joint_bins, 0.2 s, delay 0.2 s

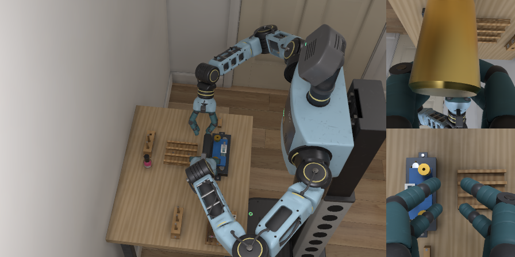R joints 24 55 -40 122 79 -71 49, 389 -117 142, 3 56 -83, 100 -5 0, 22, tips 19 -19 131, 19 19 131, -19 19 131, -19 -19 131. L joints 87 59 -100 125 104 -49 -126, 371 63 204, -5 -60 -80, 100 -5 -3, 0, tips 18 3 128, 19 -6 128, -19 -17 131, -19 17 131. Torso joints 780. Base. Camera 357 877 1606, 4 -56 -82, -100 -7 0

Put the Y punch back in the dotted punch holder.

118 132 124 140 115 135 137 51 128 128 128 128 128 128 128 128 128 128 128 128 128 128 128 128 128 128 128 0 128 128 128 128 128 128 128 128 128 128 128 128 128 128 128 128
